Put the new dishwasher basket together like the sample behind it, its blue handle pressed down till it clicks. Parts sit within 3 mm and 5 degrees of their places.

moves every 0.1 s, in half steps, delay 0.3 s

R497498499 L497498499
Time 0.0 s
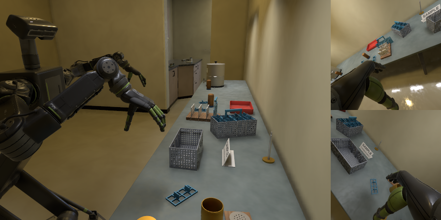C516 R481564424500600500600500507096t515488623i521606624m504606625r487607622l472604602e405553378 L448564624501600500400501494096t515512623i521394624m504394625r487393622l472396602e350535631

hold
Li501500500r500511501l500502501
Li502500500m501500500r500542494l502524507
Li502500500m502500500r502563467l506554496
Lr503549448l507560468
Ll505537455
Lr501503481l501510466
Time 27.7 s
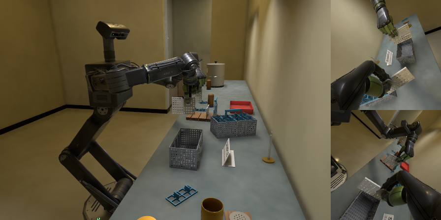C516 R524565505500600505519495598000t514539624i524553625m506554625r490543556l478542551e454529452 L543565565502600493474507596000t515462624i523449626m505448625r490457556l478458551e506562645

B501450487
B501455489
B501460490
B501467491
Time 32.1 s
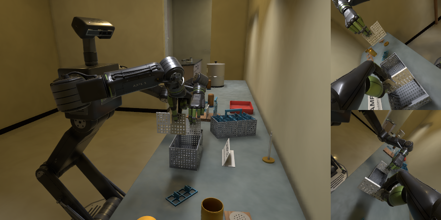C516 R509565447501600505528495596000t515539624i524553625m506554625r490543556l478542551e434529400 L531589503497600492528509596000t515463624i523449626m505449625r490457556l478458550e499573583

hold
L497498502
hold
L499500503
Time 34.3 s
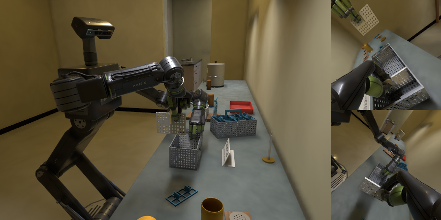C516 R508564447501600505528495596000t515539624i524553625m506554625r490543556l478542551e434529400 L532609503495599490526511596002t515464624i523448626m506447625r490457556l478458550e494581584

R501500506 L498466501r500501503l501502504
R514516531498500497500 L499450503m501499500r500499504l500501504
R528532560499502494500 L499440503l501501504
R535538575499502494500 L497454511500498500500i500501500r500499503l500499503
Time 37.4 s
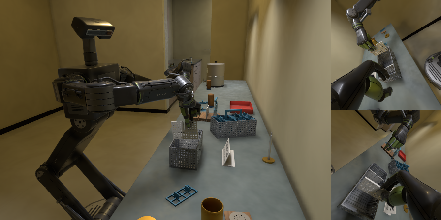C516 R523584476509600502527495596000t515539624i524553625m506553625r490543556l478542551e451535412 L521579541500600500505500600025t515473624i523434625m507433625r490460566l479461560e489570617

R491508501
R488504503
R494506501501500506500
R503510498503500512500
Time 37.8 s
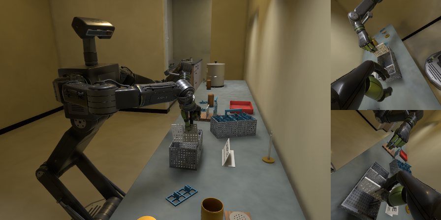C516 R523587477509600502527496596000t515539624i524553625m506553625r490543556l478542551e452537412 L521579541500600500505500600025t515473624i523434625m507433625r490460566l479461560e489570617

R508512498503500512500
R506512499502500508500
R502512499502500503500
R497512499
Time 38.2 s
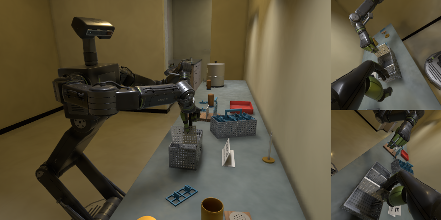C516 R523589477504600503527496596000t515539624i524553625m506553625r490543556l478542551e453538413 L521579541500600500505500600025t515473624i523434625m507433625r490460566l479461560e489570617

R497512499
R497512499
R497508499
hold
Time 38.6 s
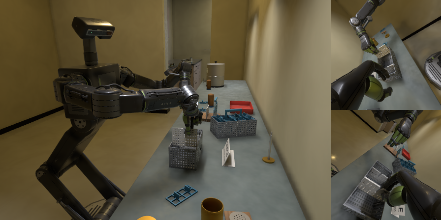C516 R524593477500600504527496596000t515539624i524553625m506553625r490543556l478542551e454540414 L521579541500600500505500600025t515473624i523434625m507433625r490460566l479461560e489570617

hold
hold
R498516501498500501500e506500506
R498538501497500502500
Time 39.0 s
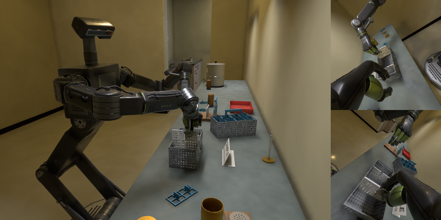C516 R524595477500600504527496596000t515539624i524553625m506553625r490543556l478542551e454541414 L521579541500600500505500600025t515473624i523434625m507433625r490460566l479461560e489570617

R498554501
R497560499498500501500
R497552499
R497536499
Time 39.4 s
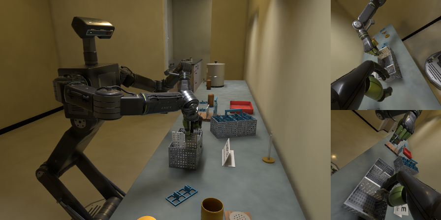C516 R524599477500600503527497596000t515539624i524553625m506553625r490543556l478542551e455542415 L521579541500600500505500600025t515473624i523434625m507433625r490460566l479461560e489569617

R497518499
R497506499
hold
hold
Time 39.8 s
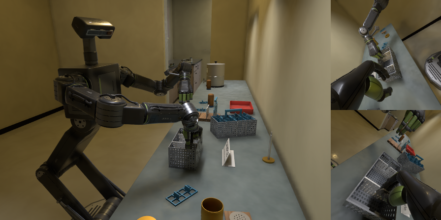C516 R524610477499600502527498596000t515539624i524553625m506553625r490543556l478542551e456548416 L521579541500600500505500600025t515473624i523434625m507433625r490460566l479461560e489569617

R498500501t501511496i498494497m500494497
R498502501t500504499i499498499m500498499
Rt500499500i500501500m500501500
Rt500497500i500503500m500503500
R497494499t500495500i500505500m500505500
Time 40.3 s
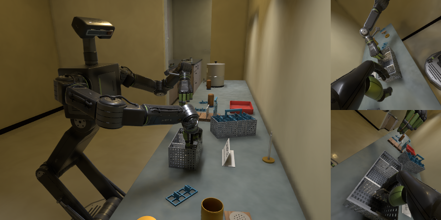C516 R524611477499600502527498596000t515539624i524553625m507553625r490543556l478542551e456549417 L521579541500600500505500600025t515473624i523434625m507433625r490460566l479461560e489569617

R497490499t500484500i500517500m500516500r500498503l500498503
R499480498t500488500i500515500r500498506l501497505e499486498
R499468498i500510500r500499504l500499503e502482499 L500498500500498500500
R497450499m500503500r500500502l501499505e497474495 L509498499500484500500
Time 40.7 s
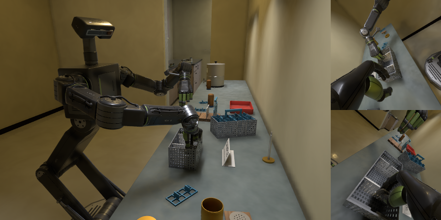C516 R524612477499600502527498596006t515535624i524556625m507556625r490543556l478542551e456549417 L521579541500600500505500600025t515473624i523434625m507433625r490460566l479461560e489569617

R498440501500502500500r500500502e497468495 L517498501502470499500
R507448500500516500500l501499504 L523498503502462499500
R516464500500530500500r500500502l500500502 L524498502500462500500
R518472499501536502500r500500502 L523498503500462500500
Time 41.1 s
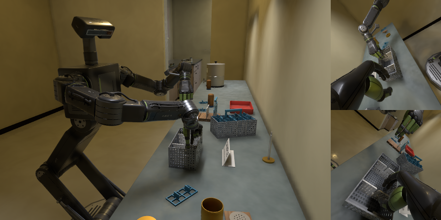C516 R524605477499600502527498596032t515524624i524571625m507571625r490541561l478540556e455545416 L522579541500600499500501600025t515473624i523434625m507433625r490460566l479461560e488569618

R520472498501538502500r500500502 L522498501502462499500
R521472499498538501500r500500502 L523500500502462499500
R519472500497538499500e504460507 L523498500500462500500
R519472500500538500500r500499501e502456508 L522498501500462500500
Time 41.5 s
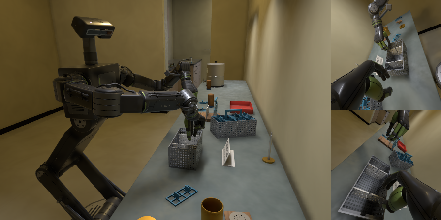C516 R527596477499600502545498589032t515523624i524571625m507571625r490541564l479539559e455539415 L528579541500600500472500596025t515473624i523434625m507433625r490460566l479461560e488569619

R518472499500538500500 L523498503502462499500
R519472500500536500500 L524496502501462497500
R519474500500538500500 L523498500502462499500
R521472499500538500500 L522498501502464499500
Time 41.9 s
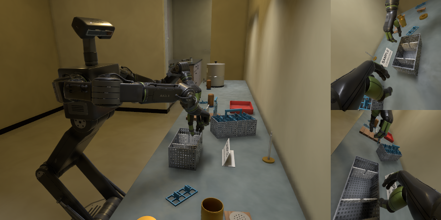C516 R532591477499600502569499572032t515523624i524571625m507571625r490541566l479539560e455530415 L533579541499600500445500584025t515473624i523434625m507433625r490460566l479461560e488569619

R519472500500538500500 L522498501500464500500
R518472499498538501500 L517498501500470500500
R518472499498538501500e511462531 L512498500502478499500
R521472499500538500500e512464532 L504498500
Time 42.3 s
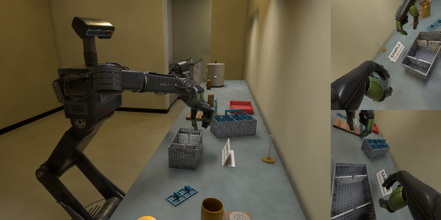C516 R537585477500600501587500550032t515523624i524571625m507571625r490540566l479539560e456522419 L539579542500600500424500565025t515473624i523434625m507433625r490460566l479461560e490568616

R519474500500538500500
R518474499500538500500
R518474499500536500500
R515478498499528498500
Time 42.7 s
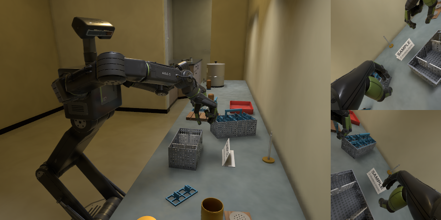C516 R542580476500600501597500523032t515523624i524571625m507571625r490540566l479539560e458514425 L542579542500600500414499551025t515473624i523434625m507433625r490460566l479461560e491568614

R509484499497520499500
R503490501500510500500
R499496498500504500500
hold
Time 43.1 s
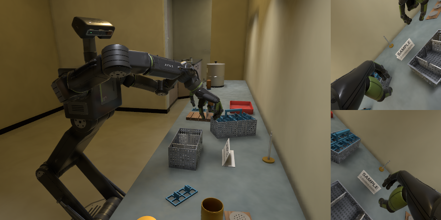C516 R546575476500600500600500497032t515523624i524571625m507571625r490540566l479539560e460510431 L542579542500600500414500551025t515473624i523434625m507433625r490460566l479461560e491568614

R497498499 L499498498500498500500
hold
L497496499
hold
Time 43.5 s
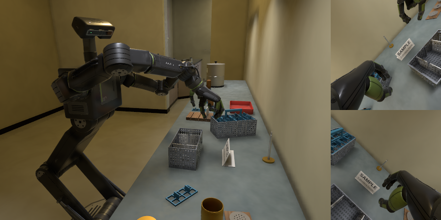C516 R547574476500600500600500492032t515523624i524571625m507571625r490540566l479539560e461509433 L542579542500600500414500551025t515473624i523434625m507433625r490460566l479461560e491568614

Rt500496501i500505501m500502500r500500501
Rt500486502i499516502m499511502r500498512l501499504
Rt500474501i498527501m498523502r498512540l501500525
Rt500471498i497527498m498528500r496546553l497523546
Rt500479496i498518496m498523498r496564539l491558539
